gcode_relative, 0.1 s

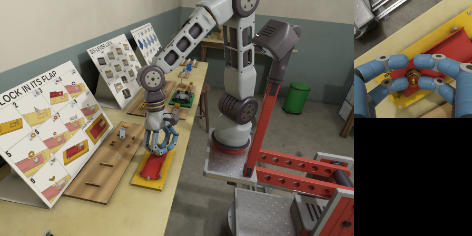R 566 316 43, -25 16 -96, 52 85 1, 5, tips 18 -13 129, 18 9 128, -18 14 131, -18 -14 131. Base. Camera 440 942 539, 12 -86 -49, -98 -19 8

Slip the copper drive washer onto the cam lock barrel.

G91 G1 X0.0 Y-0.1 Z-2.3
